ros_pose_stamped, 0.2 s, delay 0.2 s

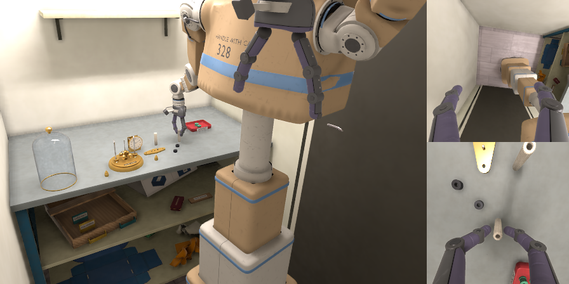R -142 -634 853, 0 1 -100, -4 -100 -1, 22, tips 0 -20 146, 0 18 146. L 332 307 1368, 0 0 -100, 0 -100 0, 126, tips 0 75 146, 0 -74 147. Base. Camera 705 601 1507, -60 -68 -43, -76 65 4
right_pose: {position: {x: -0.1418, y: -0.6343, z: 0.8528}, orientation: {x: -1.000, y: 0.018, z: -0.002, w: 0.005}}
right_gripper: {position: 0.0217}
right_thumb: {thumb_x: 0.0000, thumb_y: -0.0202, thumb_z: 0.1458}
right_index: {index_x: 0.0000, index_y: 0.0181, index_z: 0.1458}
left_pose: {position: {x: 0.3315, y: 0.3072, z: 1.3682}, orientation: {x: 1.000, y: 0.000, z: -0.001, w: 0.000}}
left_gripper: {position: 0.1261}
left_thumb: {thumb_x: 0.0000, thumb_y: 0.0745, thumb_z: 0.1460}
left_index: {index_x: 0.0000, index_y: -0.0740, index_z: 0.1466}
base: {forward: 0.0000, left: 0.0000, turn_left: 0.000}

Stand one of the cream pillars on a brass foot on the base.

right_pose: {position: {x: -0.1419, y: -0.6343, z: 0.8443}, orientation: {x: -1.000, y: 0.018, z: -0.001, w: 0.003}}
right_gripper: {position: 0.0250}
right_thumb: {thumb_x: 0.0000, thumb_y: -0.0205, thumb_z: 0.1459}
right_index: {index_x: 0.0000, index_y: 0.0207, index_z: 0.1465}
left_pose: {position: {x: 0.3316, y: 0.3071, z: 1.3682}, orientation: {x: 1.000, y: 0.000, z: -0.001, w: 0.000}}
base: {forward: 0.0001, left: 0.0000, turn_left: 0.000}
